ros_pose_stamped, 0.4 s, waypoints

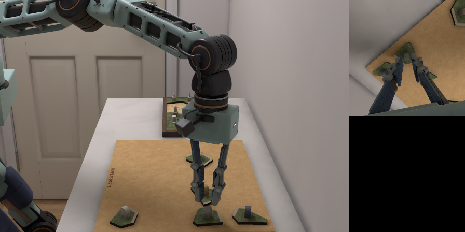R 542 -468 74, 0 0 -100, -84 54 0, 22. Base. Camera 331 -1270 553, 16 92 -36, 99 -17 1
pose: {position: {x: 0.5423, y: -0.4678, z: 0.0741}, orientation: {x: 0.478, y: -0.879, z: 0.001, w: 0.001}}
gripper: {position: 0.0219}
base: {forward: 0.0000, left: 0.0000, turn_left: 0.000}

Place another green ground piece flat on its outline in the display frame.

pose: {position: {x: 0.5443, y: -0.4678, z: 0.0415}, orientation: {x: 0.485, y: -0.874, z: 0.001, w: 0.001}}
base: {forward: -0.0001, left: -0.0002, turn_left: 0.000}
